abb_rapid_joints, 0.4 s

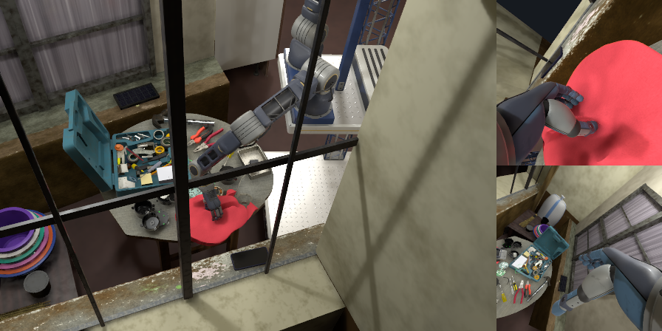R joints -41 -6 1 67 -24 90 36, 501 54 926, 0 0 -100, 100 0 0, 81, tips 13 -10 103, 18 89 104, 3 90 105, -11 90 102. L joints 41 94 28 74 87 -63 -19, 610 414 47, 0 0 -100, 50 -86 0, 46, tips 13 -13 105, 17 -70 106, 4 -74 105, -10 -75 102. Torso joints 606. Camera 642 1551 1801, -9 -62 -78, -100 6 7
T_ROB_R: MoveAbsJ [-41.1,-6.0,1.0,67.2,-23.7,89.7,36.0], vmax, fine, tool0;
T_ROB_R: g_MoveTo 80.6;
T_ROB_R: Set_thumb [12.5,-10.3,103.3];
T_ROB_R: Set_index [17.8,89.0,104.3];
T_ROB_R: Set_middle [3.3,89.6,105.3];
T_ROB_R: Set_ring [-10.6,89.9,102.2];
T_ROB_L: MoveAbsJ [41.0,94.4,28.3,74.0,86.8,-63.5,-19.1], vmax, fine, tool0;
T_ROB_L: g_MoveTo 46.1;
T_ROB_L: Set_thumb [13.2,-13.2,104.6];
T_ROB_L: Set_index [17.5,-69.9,105.6];
T_ROB_L: Set_middle [3.5,-73.9,105.3];
T_ROB_L: Set_ring [-10.2,-75.4,102.3];
Set_torso [606.2];

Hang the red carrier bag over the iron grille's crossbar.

T_ROB_L: MoveAbsJ [39.4,99.8,27.7,67.0,87.0,-62.5,-20.4], vmax, fine, tool0;
T_ROB_L: g_MoveTo 45.9;
T_ROB_L: Set_thumb [12.8,-11.0,104.8];
T_ROB_L: Set_index [17.5,-68.6,105.7];
T_ROB_L: Set_middle [3.5,-69.1,105.3];
T_ROB_L: Set_ring [-10.3,-70.3,102.3];
